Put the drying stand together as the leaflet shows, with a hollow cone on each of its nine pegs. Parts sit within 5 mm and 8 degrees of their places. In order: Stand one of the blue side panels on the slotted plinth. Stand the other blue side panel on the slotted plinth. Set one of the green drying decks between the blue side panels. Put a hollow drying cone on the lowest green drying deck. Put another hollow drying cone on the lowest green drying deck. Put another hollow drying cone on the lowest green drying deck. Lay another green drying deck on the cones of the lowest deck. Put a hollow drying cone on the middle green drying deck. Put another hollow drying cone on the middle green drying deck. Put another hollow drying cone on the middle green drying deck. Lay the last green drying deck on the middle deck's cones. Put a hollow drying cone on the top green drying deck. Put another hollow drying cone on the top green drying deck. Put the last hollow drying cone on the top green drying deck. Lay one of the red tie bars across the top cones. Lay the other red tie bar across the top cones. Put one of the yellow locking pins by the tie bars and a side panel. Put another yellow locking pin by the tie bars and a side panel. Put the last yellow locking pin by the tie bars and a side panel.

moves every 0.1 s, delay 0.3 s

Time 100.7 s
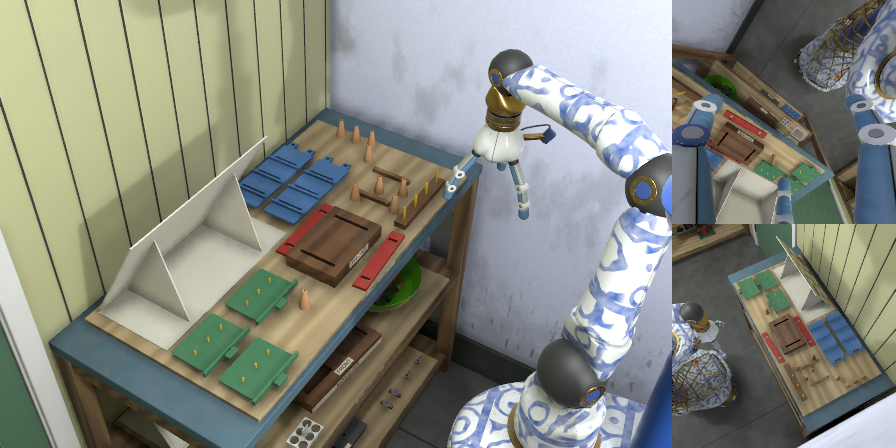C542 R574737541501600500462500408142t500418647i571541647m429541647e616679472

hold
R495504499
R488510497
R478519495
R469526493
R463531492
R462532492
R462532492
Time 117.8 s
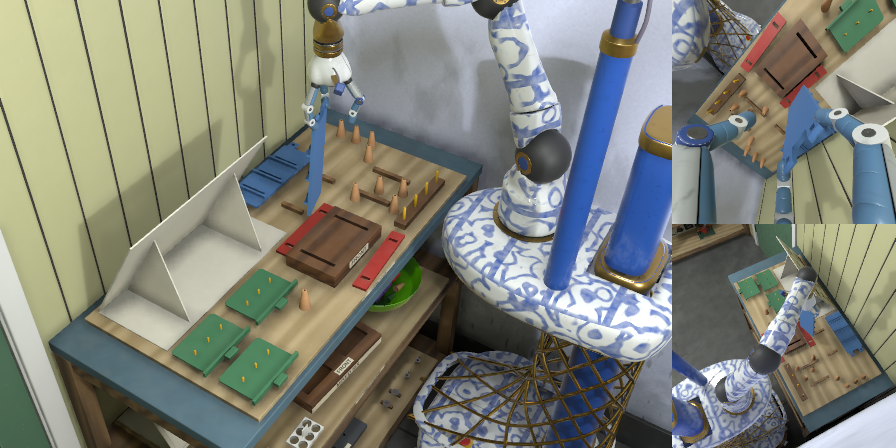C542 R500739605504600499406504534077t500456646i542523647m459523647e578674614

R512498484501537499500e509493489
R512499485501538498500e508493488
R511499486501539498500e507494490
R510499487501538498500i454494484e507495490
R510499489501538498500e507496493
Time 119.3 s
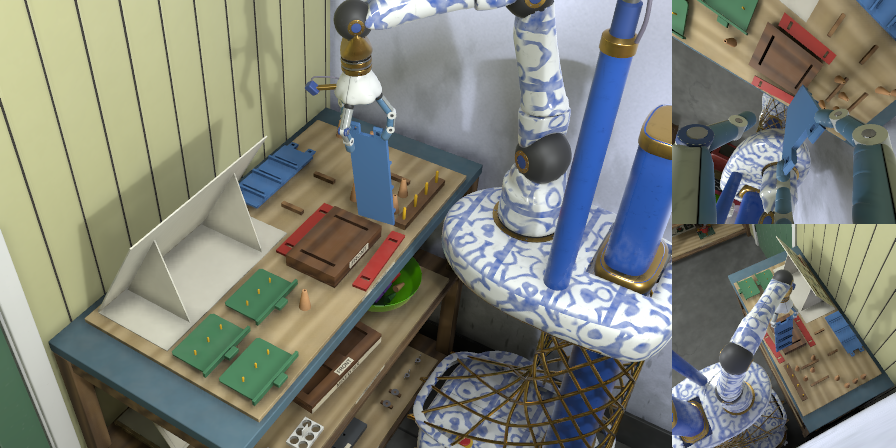C542 R515739587508600496551499586077t500456646i541524647m458523647e590665598

hold
hold
R500499500
R500498500
R500496500
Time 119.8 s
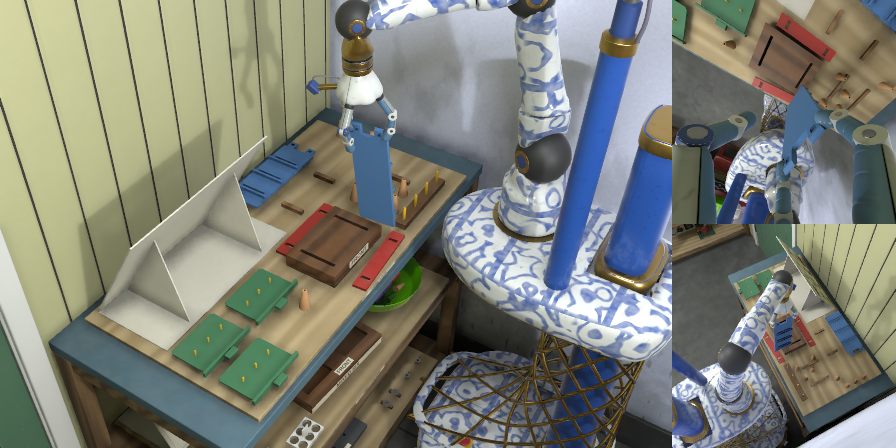C542 R515739587508600496554500584077t500456646i541524647m458523647e590665597

R499493500501501501500
R499489500501501503500e506498497
R499485500501501504500e509498496
R499482501501500505500m546493484e511497494
R498480500502500506500e511497491
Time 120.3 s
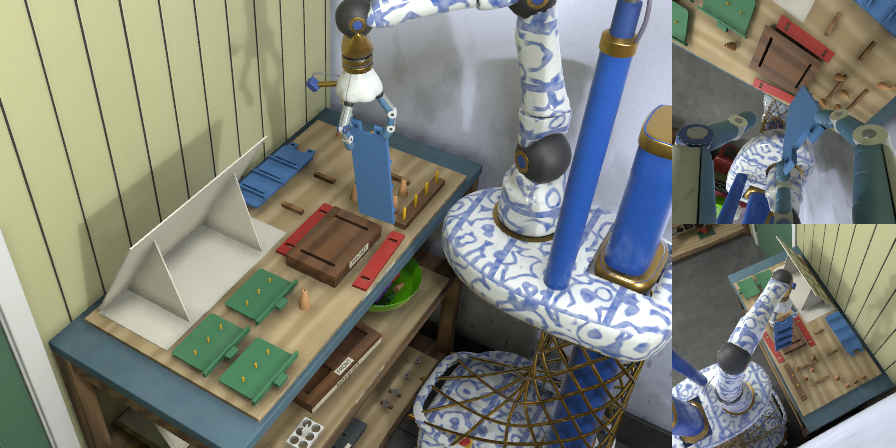C542 R514737587507600496554500584077t500456646i541524647m458523647e590665597

R498479498503501506500e511496489
R498478497503501505500i455493484m546494484e510497486
R498478496504500505500e508497483
R497480495505500505500e507498481
R496484493505500504500e503498479
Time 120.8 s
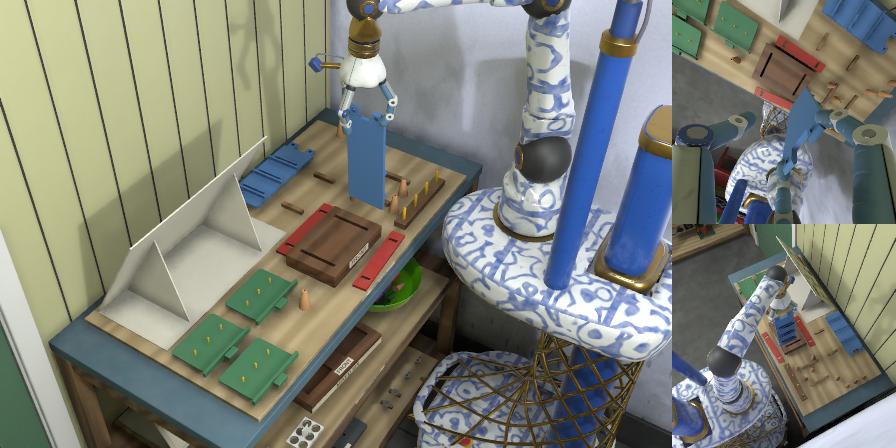C542 R513726586496600500555503583077t500456646i541524647m458523647e597663591

R494488492505500503500e499499478
R492493492505500501500
R490498492504500500500
R488503491504499499500e485502481
R487507494503499497500e482503486
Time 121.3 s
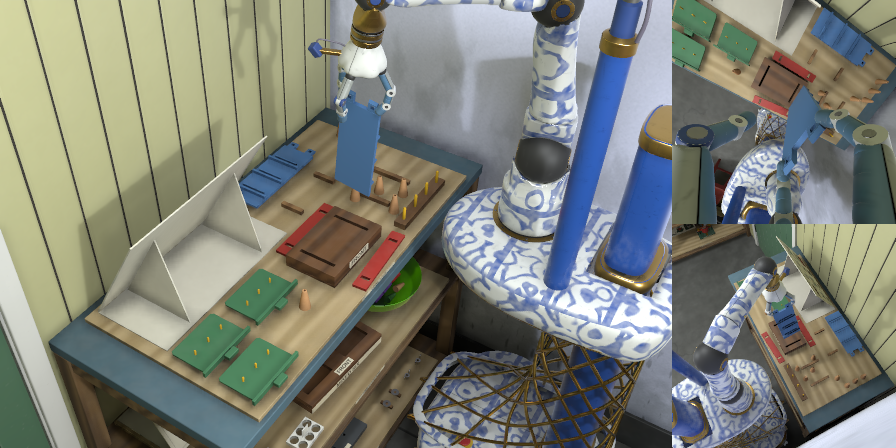C542 R510719584489599508555499583077t500456646i541524647m458523647e599662583

R486512497502500496500e478505490
R485516497500500496500e477506493
R485519498499500495500m546495484e476506498
R486519501498499495500e476506502
R487520503496500495500e478506506
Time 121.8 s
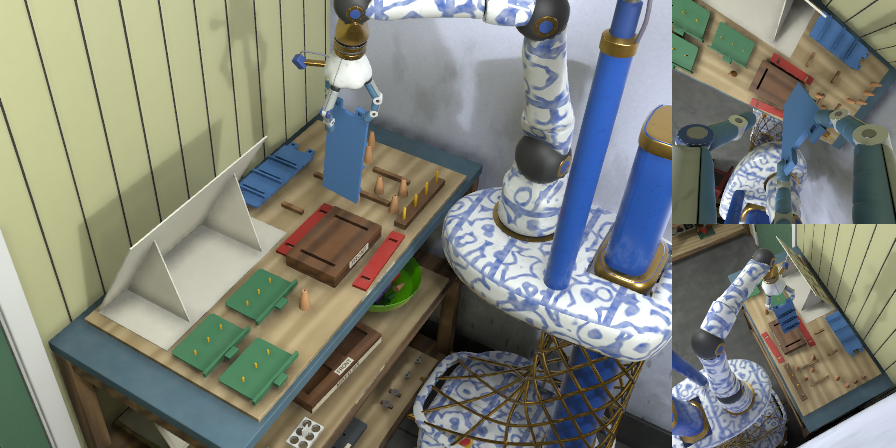C542 R503724580495599512554492584077t500456646i541524647m458523647e588664573

R489519504495500496500e479507508
R490517505495500496500e482506511
R491515505495500497500e484506512
R493513505494501497500e486505512
R494510504494501498500e489504512
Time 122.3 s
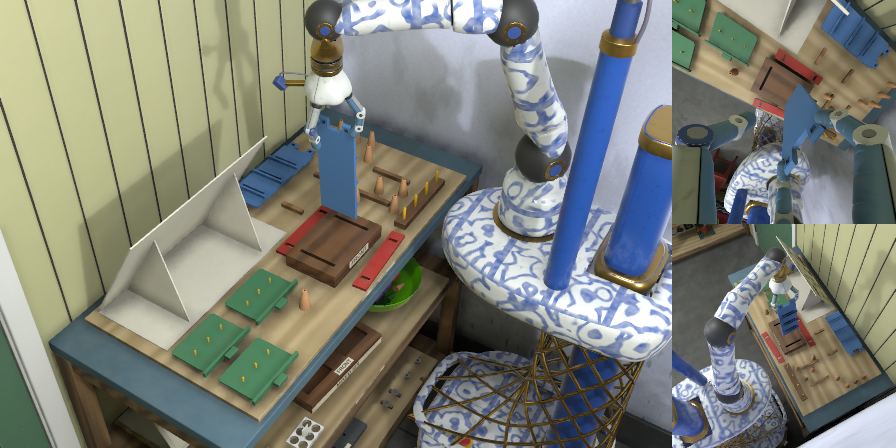C542 R497734581504600506553493584077t500456646i541524647m458524647e576668576

R495507503496500499500e492503511
R497506503497500499500e494503508
R498504502497500499500e496502505
Ri455493485e498501503
hold
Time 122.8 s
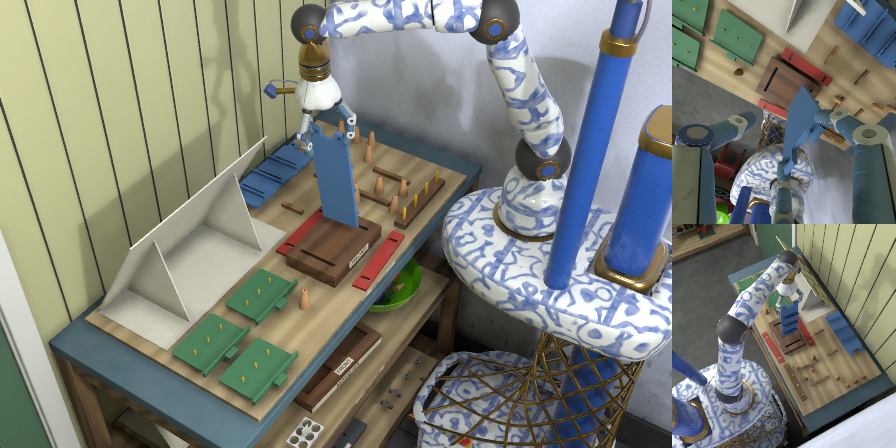C542 R494739583508600498553498585077t500456646i541524647m458524647e571669581

Rm546494484
hold
hold
hold
hold
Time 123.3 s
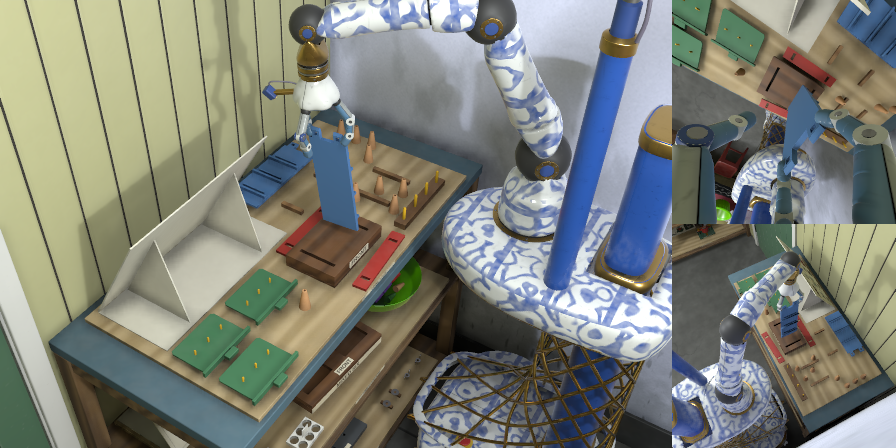C542 R494740583508600496554499584077t500456646i541524647m458524647e570670582

hold
hold
hold
R499501499
R498502498
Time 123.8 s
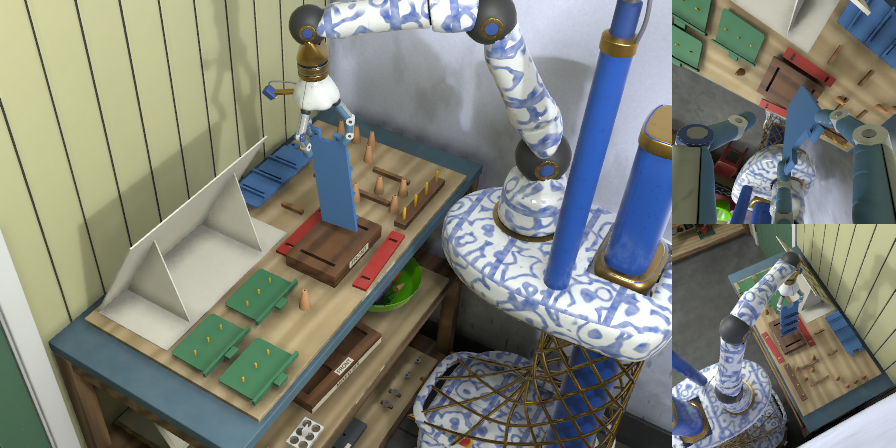C542 R494740583508600496554499584077t500456646i541524647m458524647e570670582

R496504495500501500500
R494506492
R491508488499501499500
R489508484
R487509480
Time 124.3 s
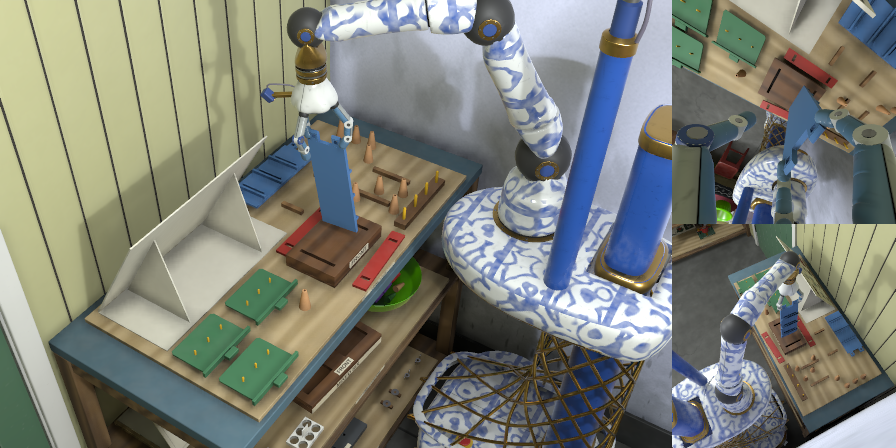C542 R492742581508600495554499584077t500456646i541524647m458524647e568671582

R485509477
R483508475
R483506474
R483506473
R484506474
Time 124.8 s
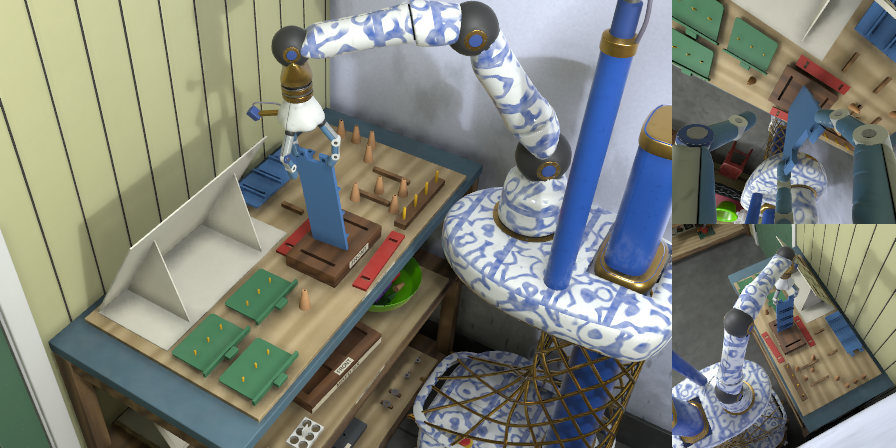C542 R486746572509599495555499584077t500456646i541524647m458524647e562674580

R485506477m547495484
R487505480
R489503483
R492502487m546494484
R495502492
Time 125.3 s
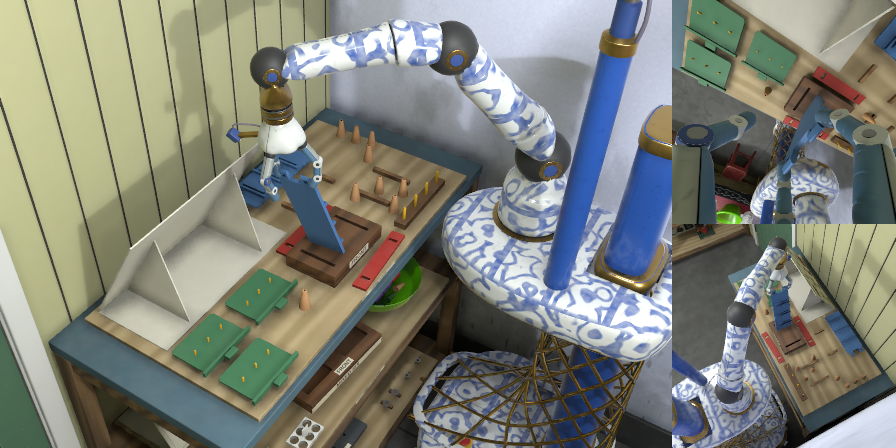C542 R477749559510599495555499584077t500456646i541524647m459524647e553681574

R497501495
Rm546493484
hold
hold
R499500497
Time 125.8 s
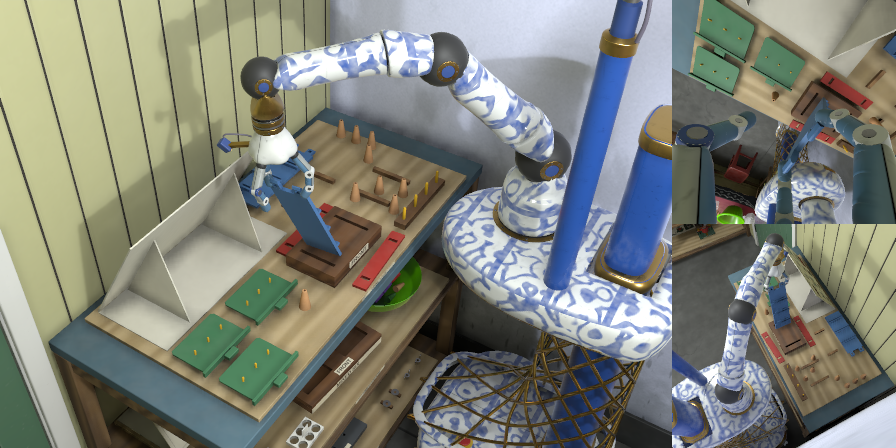C542 R474750554509599495555499584077t500456646i542524647m459525647e549685572

R497500494
R496500491
R495500490
R496499491m545492484
R497499493
hold
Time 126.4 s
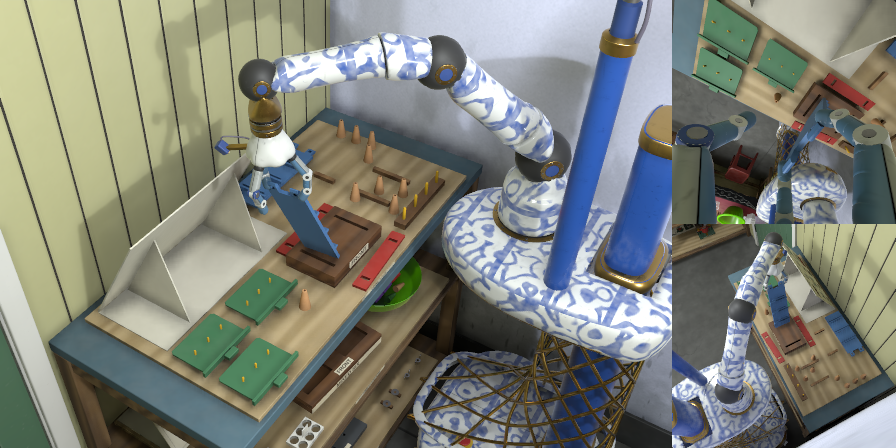C542 R473750551509599495555499584077t500456646i542524647m459525647e547688570

hold
R500499500
hold
hold
R501500502
R502500505500501499500
